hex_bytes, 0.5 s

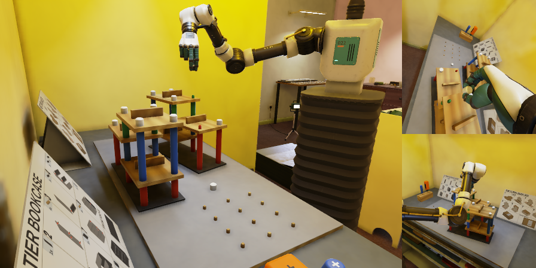R -30 64 1116, 0 100 0, 4 0 -100, 11, tips 15 33 123, 25 59 126, 5 59 124, -10 42 56, -22 42 51. Base. Camera 450, 0 30 96, 100 -1 0

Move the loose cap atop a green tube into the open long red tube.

84ABEDBBC7FE8127D3FFF800800800800800800800800800800800800800800800800800800
